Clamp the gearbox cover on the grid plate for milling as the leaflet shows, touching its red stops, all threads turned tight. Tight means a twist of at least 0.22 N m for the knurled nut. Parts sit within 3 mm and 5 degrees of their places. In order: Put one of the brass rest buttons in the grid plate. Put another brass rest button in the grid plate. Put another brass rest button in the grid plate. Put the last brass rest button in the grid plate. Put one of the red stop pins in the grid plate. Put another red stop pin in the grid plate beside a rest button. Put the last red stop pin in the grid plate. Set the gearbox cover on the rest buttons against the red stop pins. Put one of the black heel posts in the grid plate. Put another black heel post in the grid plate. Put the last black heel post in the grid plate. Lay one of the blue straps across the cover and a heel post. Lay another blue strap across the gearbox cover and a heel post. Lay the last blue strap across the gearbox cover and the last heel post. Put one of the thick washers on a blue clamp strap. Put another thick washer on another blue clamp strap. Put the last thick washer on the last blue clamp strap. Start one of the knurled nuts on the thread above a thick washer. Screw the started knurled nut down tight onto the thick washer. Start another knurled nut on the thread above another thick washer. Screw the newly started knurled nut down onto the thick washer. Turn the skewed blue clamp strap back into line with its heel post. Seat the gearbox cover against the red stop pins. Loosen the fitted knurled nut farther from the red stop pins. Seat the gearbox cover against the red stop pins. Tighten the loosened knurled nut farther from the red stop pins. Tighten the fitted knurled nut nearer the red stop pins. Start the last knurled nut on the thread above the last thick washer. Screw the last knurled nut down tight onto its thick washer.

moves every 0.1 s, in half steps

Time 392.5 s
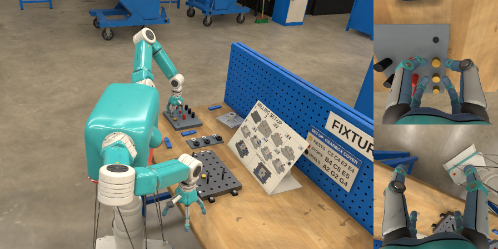C532 R504729467499600500488500599126t500427623i572500623m500572623r428500623e455654418 L491753685500600500464500407040t500527623i526500623m500473623r473500623e445645695

L500516498t500496500i495500500
L500524498t500499500m500502500r501500500
L500528498t500494498i491500497m500508497r508500497
L500526498t500498500i499500500m500502500r502500500
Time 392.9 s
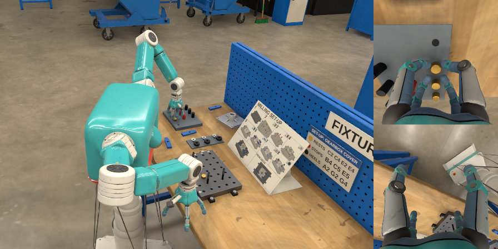C532 R504729467499600500488500599126t500427623i572500623m500572623r428500623e455654418 L491759685500600500464500407030t500522622i520500622m500479622r479500622e448649698

L500518500t500496499i494500498m500506498r506500498
Lt500501501i503500501m500498501r499500501
L498500500t500498500i496500499m500504499r504500499
Lt500501501i503500501m500498501r498500501
